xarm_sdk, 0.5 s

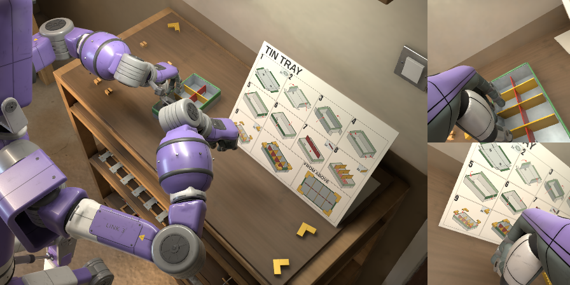R 497 -287 149, 0 0 -100, 95 -31 0, 0, tips 21 44 80, 17 48 124, 6 44 74, -10 40 66. L 550 -21 97, 7 0 -100, -97 -25 -7, 25, tips 14 -22 126, 23 -75 128, 5 -50 116, -10 -40 66. Base. Camera -17 -835 1184, 40 44 -80, 73 -68 -1
right.set_servo_cartesian([496.7, -286.9, 148.5, -179.8, -0.1, 72.0])
right.set_gripper_position(0)
right.move_thumb(21.1, 44.2, 80.2)
right.move_index(17.3, 47.9, 124.2)
right.move_middle(5.9, 43.6, 74.2)
right.move_ring(-10.2, 40.0, 65.9)
left.set_servo_cartesian([549.8, -21.4, 97.4, -176.2, -1.2, -75.4])
left.set_gripper_position(224)
left.move_thumb(14.2, -22.1, 126.5)
left.move_index(22.8, -74.8, 128.4)
left.move_middle(5.1, -50.0, 115.6)
left.move_ring(-10.2, -40.4, 65.5)
base.move(0.0, 0.0, 0.0)

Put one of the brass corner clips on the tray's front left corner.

right.move_thumb(21.9, 44.0, 80.7)
right.move_index(16.9, 47.2, 124.4)
right.move_middle(5.7, 43.0, 74.2)
left.set_servo_cartesian([549.8, -21.4, 97.3, -176.1, -1.1, -75.5])
left.set_gripper_position(622)
left.move_thumb(15.2, 12.1, 122.7)
left.move_index(14.8, -105.7, 123.2)
left.move_middle(6.1, -43.7, 74.0)
left.move_ring(-10.2, -40.4, 65.6)
base.move(-0.2, -0.1, 0.0)
